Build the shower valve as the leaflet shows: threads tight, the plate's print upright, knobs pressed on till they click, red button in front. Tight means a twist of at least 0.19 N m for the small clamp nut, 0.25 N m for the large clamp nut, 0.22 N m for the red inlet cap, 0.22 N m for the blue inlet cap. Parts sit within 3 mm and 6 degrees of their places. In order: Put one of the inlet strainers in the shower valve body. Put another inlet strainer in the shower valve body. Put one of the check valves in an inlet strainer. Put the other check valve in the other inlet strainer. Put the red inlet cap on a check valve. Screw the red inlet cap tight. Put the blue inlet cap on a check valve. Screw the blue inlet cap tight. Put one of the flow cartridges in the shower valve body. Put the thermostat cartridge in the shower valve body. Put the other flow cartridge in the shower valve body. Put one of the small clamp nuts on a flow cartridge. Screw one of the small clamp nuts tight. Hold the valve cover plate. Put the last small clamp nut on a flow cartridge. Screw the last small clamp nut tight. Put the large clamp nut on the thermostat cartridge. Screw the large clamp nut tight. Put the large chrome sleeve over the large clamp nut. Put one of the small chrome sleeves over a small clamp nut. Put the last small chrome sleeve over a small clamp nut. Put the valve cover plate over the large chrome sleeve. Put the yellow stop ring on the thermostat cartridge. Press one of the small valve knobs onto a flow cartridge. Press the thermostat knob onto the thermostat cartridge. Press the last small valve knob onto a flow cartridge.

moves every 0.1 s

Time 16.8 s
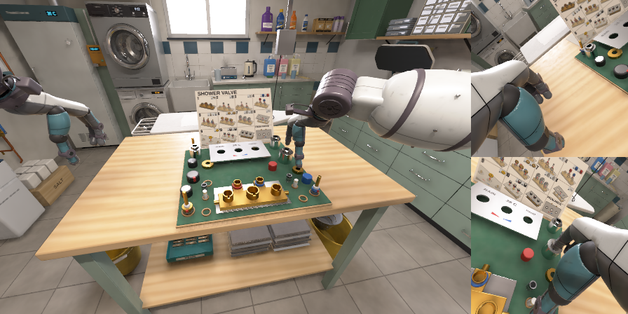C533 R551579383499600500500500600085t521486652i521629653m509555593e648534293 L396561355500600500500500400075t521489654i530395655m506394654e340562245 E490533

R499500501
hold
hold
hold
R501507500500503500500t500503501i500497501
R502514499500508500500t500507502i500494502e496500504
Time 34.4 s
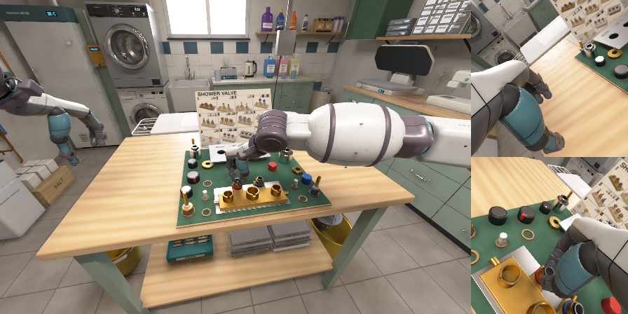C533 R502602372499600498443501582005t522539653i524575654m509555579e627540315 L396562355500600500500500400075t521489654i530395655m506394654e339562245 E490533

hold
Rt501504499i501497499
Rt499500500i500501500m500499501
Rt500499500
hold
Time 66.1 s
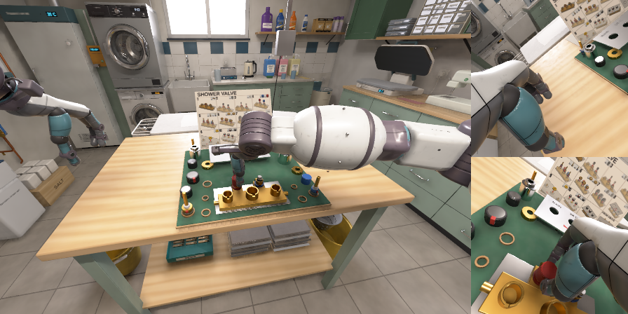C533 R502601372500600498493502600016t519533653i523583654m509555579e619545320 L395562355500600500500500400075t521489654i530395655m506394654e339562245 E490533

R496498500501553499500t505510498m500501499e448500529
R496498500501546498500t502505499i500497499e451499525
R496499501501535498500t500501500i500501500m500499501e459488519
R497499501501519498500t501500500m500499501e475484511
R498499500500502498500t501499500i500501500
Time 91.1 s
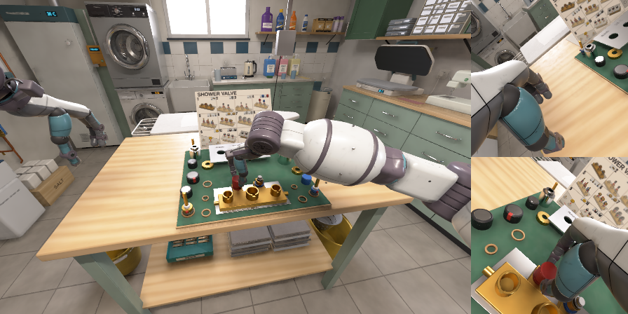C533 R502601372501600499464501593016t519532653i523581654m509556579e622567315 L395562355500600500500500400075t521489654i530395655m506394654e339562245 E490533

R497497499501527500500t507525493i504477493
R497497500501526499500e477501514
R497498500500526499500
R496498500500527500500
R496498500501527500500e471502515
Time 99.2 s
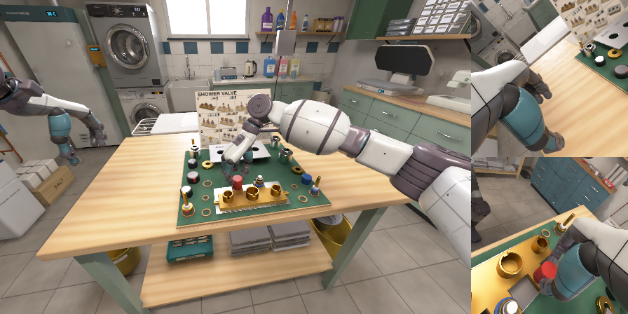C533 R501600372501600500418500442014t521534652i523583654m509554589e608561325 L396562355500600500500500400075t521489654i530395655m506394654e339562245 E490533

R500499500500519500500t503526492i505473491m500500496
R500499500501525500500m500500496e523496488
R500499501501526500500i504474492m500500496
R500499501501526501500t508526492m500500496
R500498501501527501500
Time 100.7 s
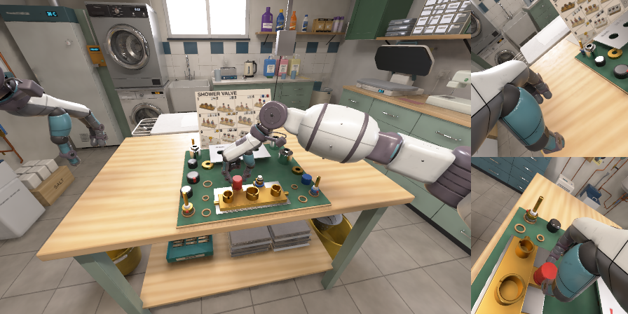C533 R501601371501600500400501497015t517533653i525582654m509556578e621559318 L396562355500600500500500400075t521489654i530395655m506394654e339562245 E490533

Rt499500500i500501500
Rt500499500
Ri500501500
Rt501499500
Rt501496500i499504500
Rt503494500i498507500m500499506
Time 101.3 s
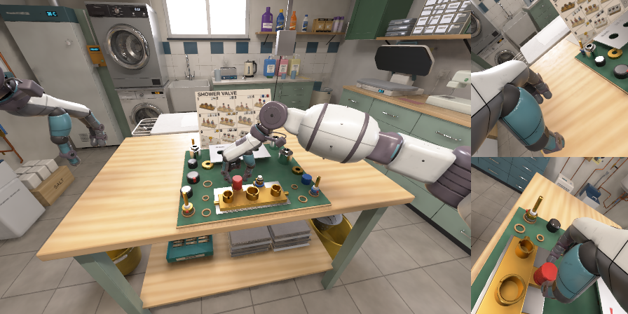C533 R501601371501600500400501498021t517529653i524586655m509556578e621559317 L396562355500600500500500400075t521489654i530395655m506394654e339562245 E490533

Rt504495500m500499507
Rt504498500i499502500m499501509
Ri499499500m499500508
Rm500500507
Rm500500503
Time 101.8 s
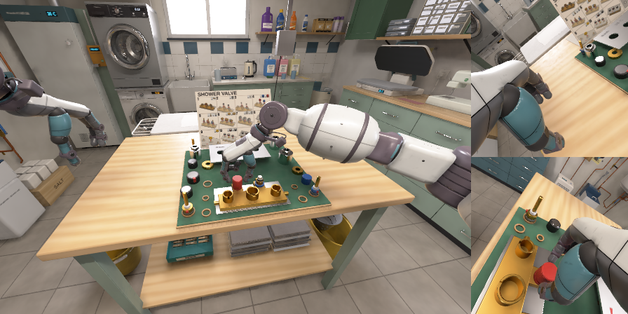C533 R501601371501600500400501498026t521526653i522590655m509555591e622559317 L396562355500600500500500400075t521489654i530395655m506394654e339562245 E490533

Rm500500502
hold
R501495500t500496501i499504500
R502485501500501500500t500494501i499507500m500500501
R511478502
R527477505500501500500
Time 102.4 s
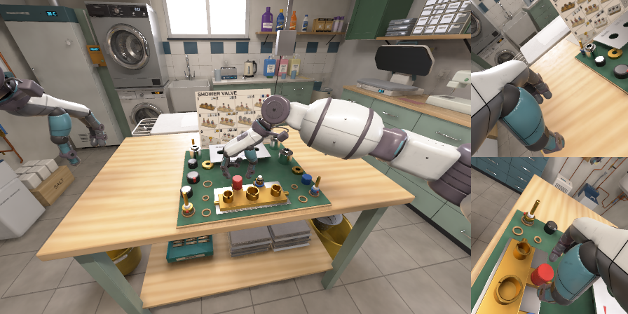C533 R503595372501600500400501499033t521521654i521595655m508555593e623557317 L396562355500600500500500400075t521489654i530395655m506394654e340562245 E490533

R541482508500502500500i500501500e523491484
R550491510500502500500e528492479
R553499510499502500500e528496477
R553503510499502500500e526498477
R552506510500502500500
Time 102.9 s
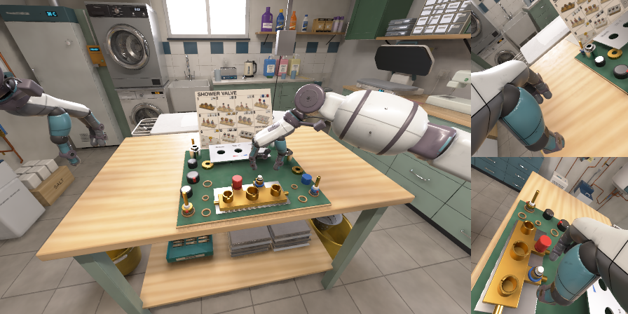C533 R529590376500600500400500502035t521520654i521596655m508555593e637553306 L396561355500600500500500400075t521489654i530395655m506394654e339562245 E490533

R552508510500502499500
R552509510500502499500
R552509510500502500500e519498478
R551511509500502500500e516498481
R548511509500502499500e513498484
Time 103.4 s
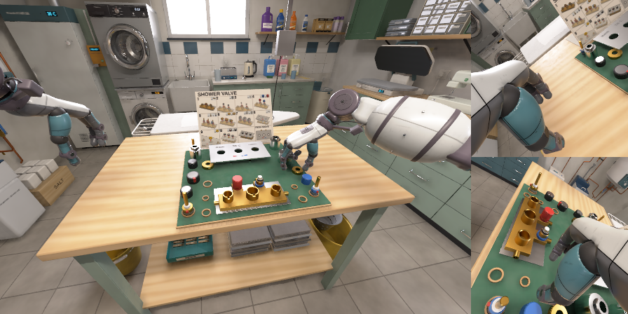C533 R557595382500600500400500506035t521520654i521596655m508555593e648554294 L396562355500600500500500400075t521489654i530395655m506394654e339562245 E490533

R541511507500502499500
R530508506
R519505504
hold
hold
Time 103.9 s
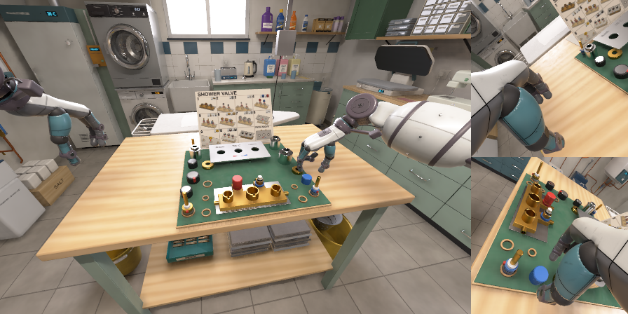C533 R572599384500600500400500508035t521520654i521596655m508555593e651554289 L396562355500600500500500400075t521489654i530395655m506394654e339562245 E490533

hold
R500500500
R499504500
R496512499
R494517499
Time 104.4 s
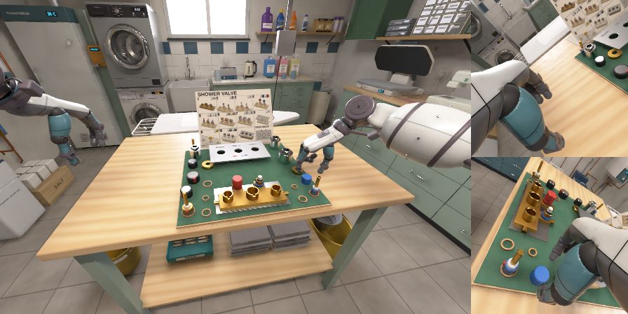C533 R571601384500600500400500508035t521520654i521596655m508555593e651555289 L396562355500600500500500400075t521489654i530395655m506394654e339562245 E490533

R496517499
R498514500
R500513499
R500510499
hold
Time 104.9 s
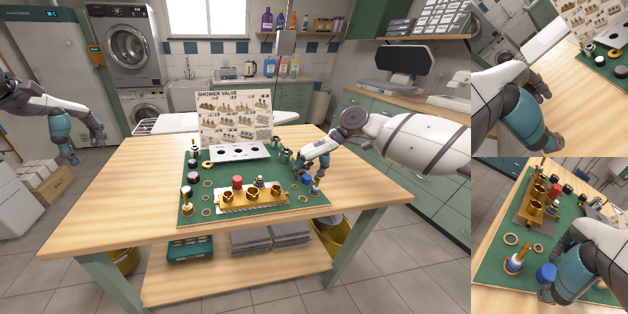C533 R570609384500600500400500508035t521520654i521596655m508555593e651557289 L396562355500600500500500400075t521489654i530395655m506394654e339562245 E490533

hold
Rt500503500i500498500
Rt500506500i500495500
Rt501509500i501492500
Rt500511499i501490500
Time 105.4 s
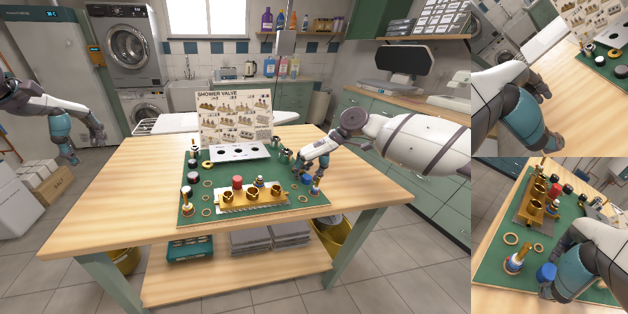C533 R570609384500600500400500508025t521527654i522591655m508555593e651557289 L396562355500600500500500400075t521489654i530395655m506394654e339562245 E490533

Rt500511499i501489500
Rt500502499i500497499
Rt501509498i501490498m500500497
Rt502518495i503482495m500499496
Rt503525493i504477493
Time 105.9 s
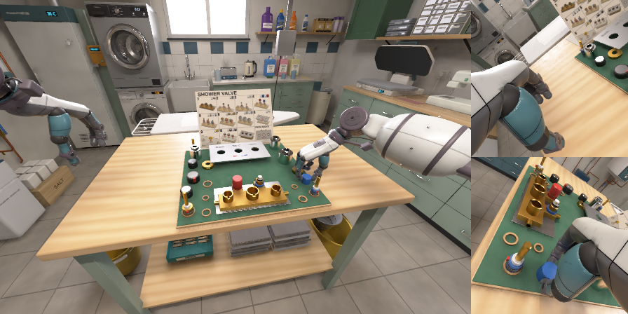C533 R570609384500600500400500508015t521533652i523583654m509554590e651557289 L396562355500600500500500400075t521489654i530395655m506394654e339562245 E490533

R497492500499499500500t502524493m500500496
R491483499499498500500t502524493i503477493m500500496e497493505
R477479496500495500500m500500496
R463479492500492500500m500500496
R453480491500490500500m500500496
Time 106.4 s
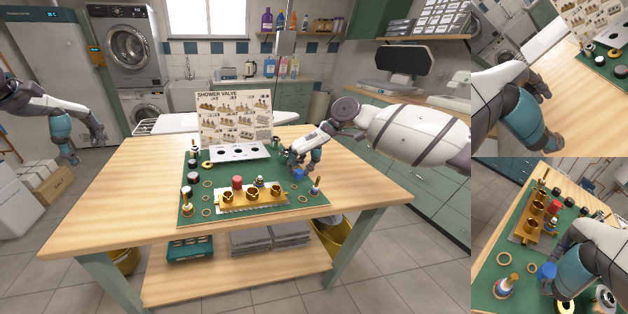C533 R558600382500600500400500499014t521534652i523583654m509554584e647556294 L396562355500600500500500400075t521489654i530395655m506394654e339562245 E490533

R451481491500489500500e479498525
R450483490500489500500m500500496e477497526
R450483490499489500500e475498526
R451484490499489501500e474497526
R454484491500490501500t503524493m500502499
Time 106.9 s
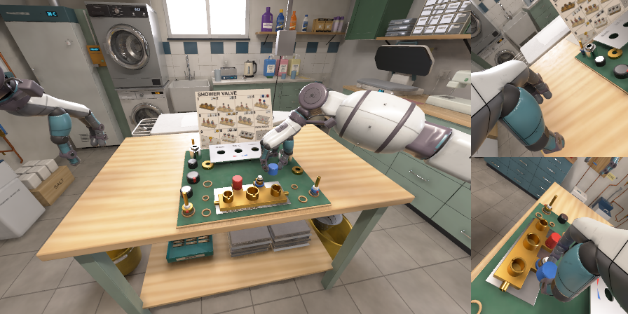C533 R531591376500600500403500478014t521534652i523583654m509554579e635554308 L396562355500600500500500400075t521489654i530395655m506394654e339562245 E490533

R464488493500493500500
R475492495500495500500
R488497497
R497499499500499501500
hold
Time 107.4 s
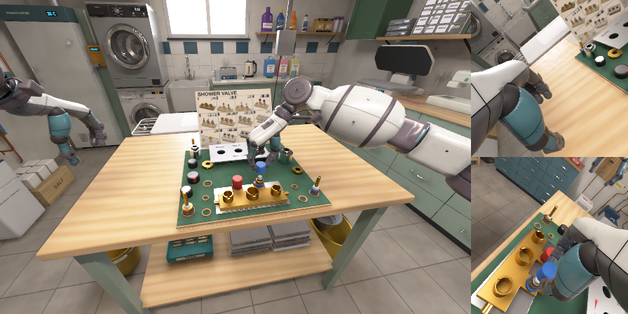C533 R522587374500600500404500471015t521534652i523583654m509556579e627554314 L396562355500600500500500400075t521489654i530395655m506394654e339562245 E490533

hold
R500508501
R501515502
R502515502
R502510501
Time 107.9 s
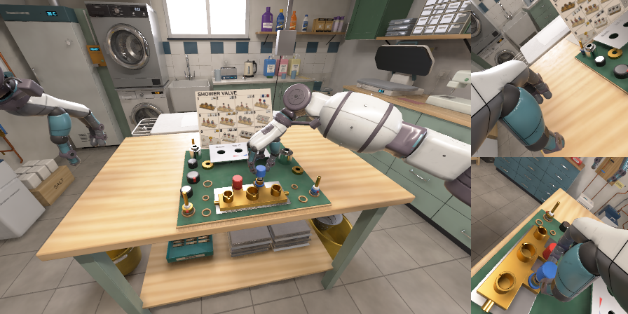C533 R522593375500600500404500471015t521534652i523583654m509556579e628556313 L396562355500600500500500400075t521489654i530395655m506394654e339562245 E490533

R501508500
R500509499
R499510500
R499511500e500501500
R500510500
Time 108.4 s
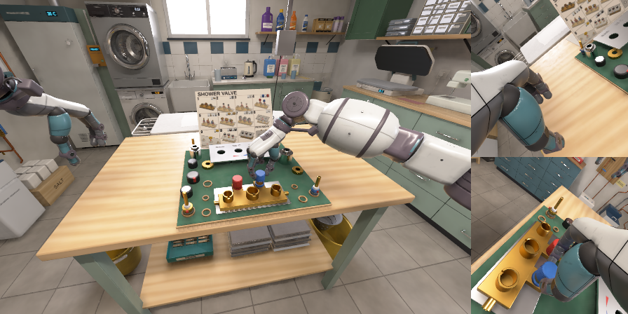C533 R522598375500600500404500471015t521534652i523583654m509556579e628558313 L396562355500600500500500400075t521489654i530395655m506394654e339562245 E490533

R500508500
R500505500
R500502500
hold
hold
R500501500500519500500
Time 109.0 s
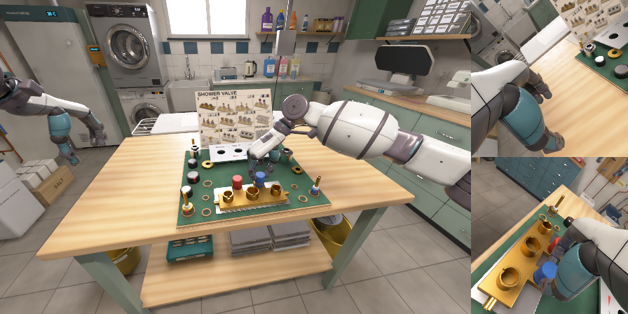C533 R522600375500600500404500471015t521534653i523583654m509556579e628559313 L396562355500600500500500400075t521489654i530395655m506394654e339562245 E490533

R500501500500538500500e526492479
R500500500500542500500
R500500500501540501500
R500500500501538501500
R500500500501537501500
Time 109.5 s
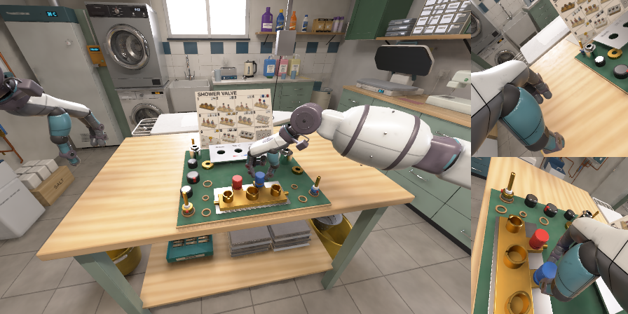C533 R522600375501600499409501542015t521534653i523583654m509556579e639555303 L396562355500600500500500400075t521489654i530395655m506394654e339562245 E490533

R500500500501536501500
R499500500501536500500
R499500500500538500500
R499500500500539500500
R499500500500542499500
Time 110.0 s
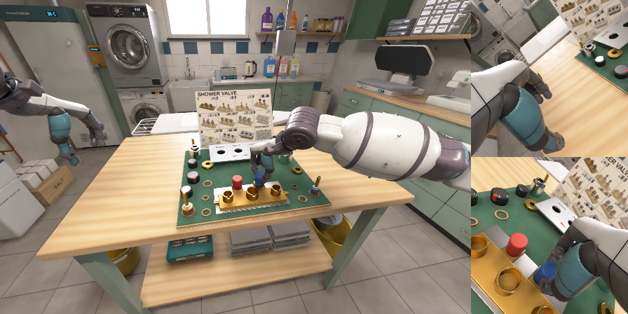C533 R522600375499600499458501591015t521534653i523583654m509556579e639555303 L396562355500600500500500400075t521489654i530395655m506394654e339562245 E490533

R499500500500546499500e472503525
R499500501500549499500
R499500501500551498500e457505534
R499500500500548498500t503515497i502487497e455500533
R499500501500539498500t500503500i500498500e460496527
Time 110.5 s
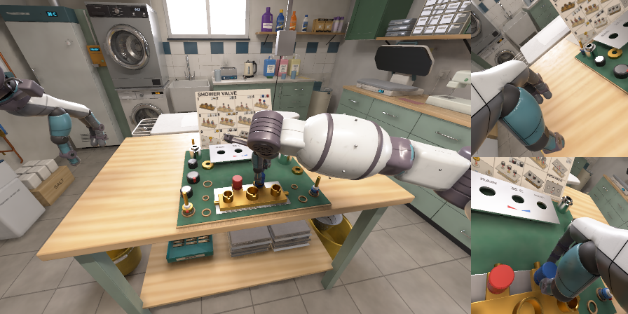C533 R523600375498600500546501589015t520533653i523582654m509556579e621558318 L396562355500600500500500400075t521489654i530395655m506394654e340562245 E490533

R499500501499526498500t501500500i500501500
R499501500499508498500t501500500
R500501500499488498500t502500500i500501500
R500500500500467499500t501500500i500501500e528492483
R500500499500452500500t500497500i499504500
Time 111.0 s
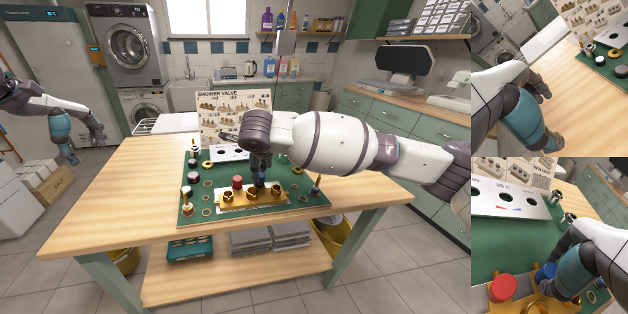C533 R522600375500600500544500590019t521531653i523585654m509556579e621556318 L396562355500600500500500400075t521489654i530395655m506394654e340562245 E490533

R501499499500447500500t500496499e547491466
R502499499500448501500t500496499i500502500
R501499500500452502500m500499505
R501500500500456502500t500499500i500501500m500500507
R501499501500459502500m500500507e519497482
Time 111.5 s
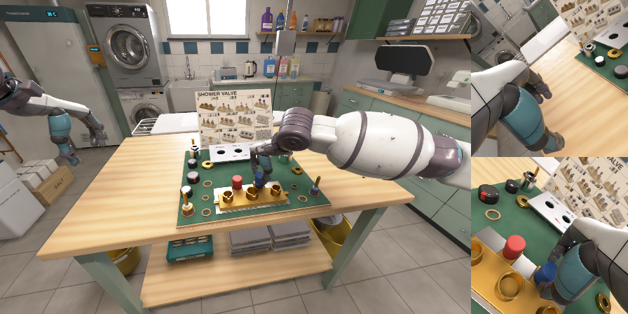C533 R522600375502600499456501590024t521527652i522588654m509555583e638553304 L396562355500600500500500400075t521489654i530395655m506394654e339562245 E490533

R501500500500462502500m500500507
R501499500500463502500t501500501m500499506
R501500501499463501500
R501500502499464501500m500499504
R500501501499464501500m500500502
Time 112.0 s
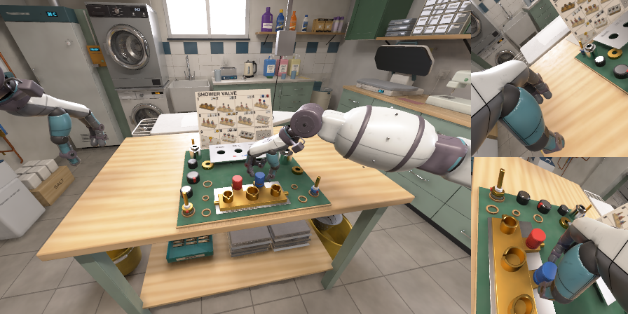C533 R522600375501600500408501540025t522527653i522589654m509554591e639554303 L396562355500600500500500400075t521489654i530395655m506394654e339562245 E490533

R500500501499461501500e480522516
R500500500499456500500e468537522
R500502500499455500500t500503500i500498500
R499502500499460500500t500505500i500496500
R499500500499470499500
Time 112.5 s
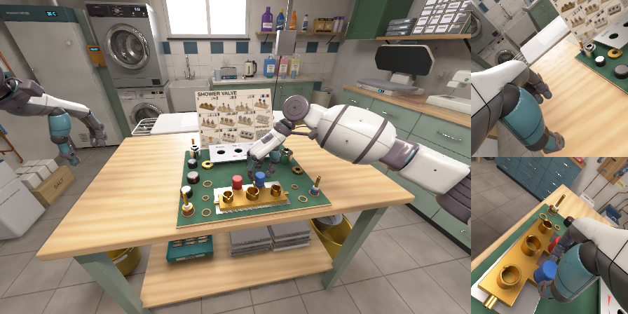C533 R522600375499600501406500465022t522529653i522588654m509555592e625566313 L396562355500600500500500400075t521489654i530395655m506394654e339562245 E490533

Rt499505500i500496500
R500498500499499499500t500503500i501496500
R500499500499505500500i500498500
R500499500500514500500t501511497i501490498m500500498
R500499500500531500500t502520494i503482495m500499496e525496482
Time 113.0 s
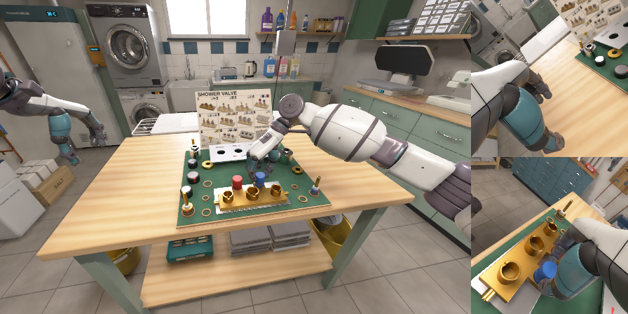C533 R522600375500600500407500463016t521533653i523585655m509555592e624566314 L396562355500600500500500400075t521489654i530395655m506394654e339562245 E490533

R500499499500544500500t502519495
R501498499501545501500m500500496
R500498499501542501500t502516496m500500496e527489478
R500498499501540501500t503515496i501485496m500500496
R499498499501539501500t503514497i501486497m500500496
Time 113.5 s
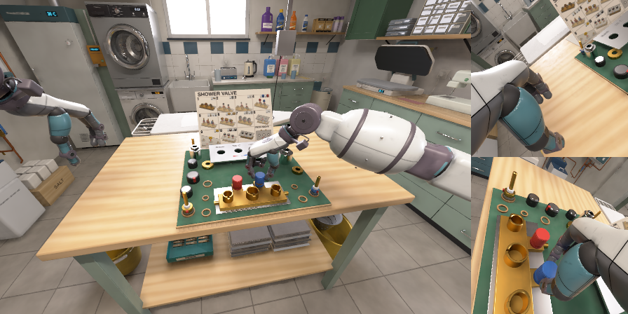C533 R522601375501600499409502541014t521534653i524583654m509554586e638562303 L396562355500600500500500400075t521489654i530395655m506394654e339562245 E490533

R499497499501538501500i501487497m500500496e506502493
R499497499501539501500t503514497i502488497m500500496
R499498500501540500500t503512497i502488497m500500496
R499498500501540500500t502511498i501490498m500501497
R498498500501544499500t502510498i501491498
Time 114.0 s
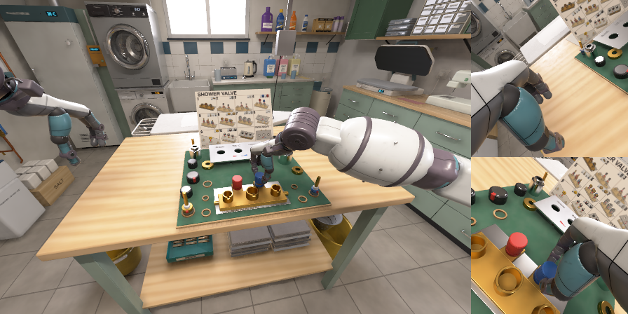C533 R523601375499600498460501592015t521533653i523583654m509554579e637564303 L396562355500600500500500400075t521489654i530395655m506394654e339562245 E490533

R498498500501548499500i501492498m500501499e470505526
R499498501501551499500t503510498
R499498501500553499500t503509498i501493499e453509534
R498499500500547498500t501505499i500497499e455501532
R498499500500536497500t500501500i500501500e467483526
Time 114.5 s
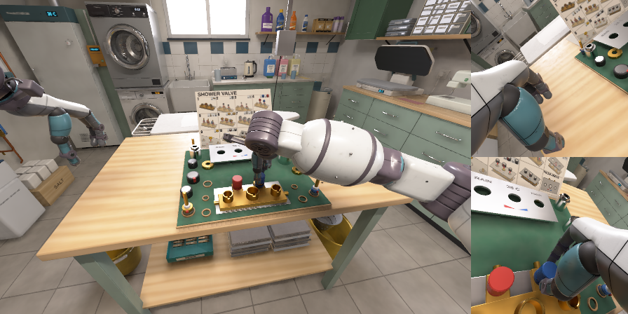C533 R523601375498600500549501587016t521533653i523583655m509555579e619567317 L396562355500600500500500400075t521489654i530395655m506394654e340562245 E490533

R498498501500522498500t500499500e481472518
R499499501500505498500i500501500
R500500500499486498500t501499500
R501500500499465499500t501499500i500502500e532489481
R501499499500451500500t500495500i499505500m500499502
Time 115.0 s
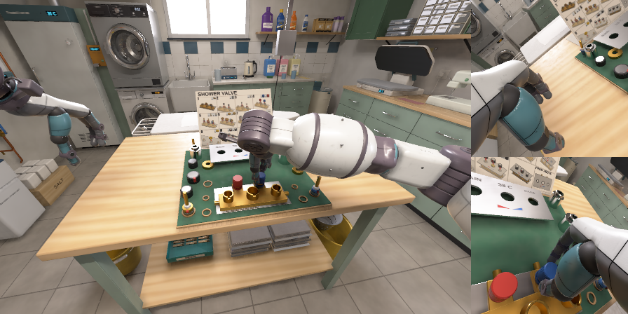C533 R522601375501600499543500590019t521531654i523586655m509555579e621558318 L396562355500600500500500400075t521489654i530395655m506394654e340562245 E490533

R502498498500447501500t500495500m500499507
R502499499500448501500t500496499i499503500e543493466
R501500500501453502500m500500508
R500500500500457503500t501500500m500500507
R501500501500459502500m500500506
